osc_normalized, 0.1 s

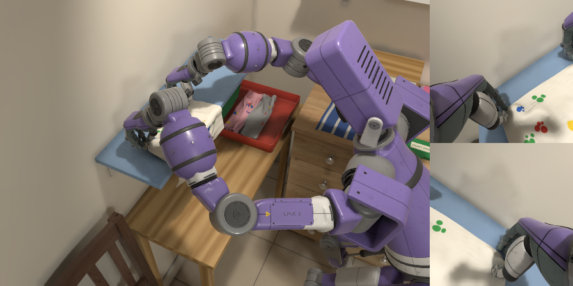R 670 48 356, 3 1 -100, 100 2 3, 31, tips 15 24 124, 21 70 126, 4 70 125, -13 71 121. L 651 257 378, 3 0 -100, -100 -2 -3, 0, tips 17 -44 122, 22 -58 125, 4 -53 124, -12 -51 122. Base. Camera 106 810 1168, 34 -58 -73, -88 -47 -4

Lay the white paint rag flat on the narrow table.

[-0.004, 0.001, -0.011, 0.000, 0.000, 0.000, 0.41, -0.001, 0.014, 0.000, 0.000, -0.013, 0.000, 0.000, -0.013, 0.000, 0.000, -0.013, 0.000, 0.000, 0.000, 0.000, 0.000, 0.000, 0.000, 1.00, 0.000, 0.000, 0.000, 0.000, 0.000, 0.000, 0.000, 0.000, 0.000, 0.000, 0.000, 0.000, 0.000, 0.000, 0.000]
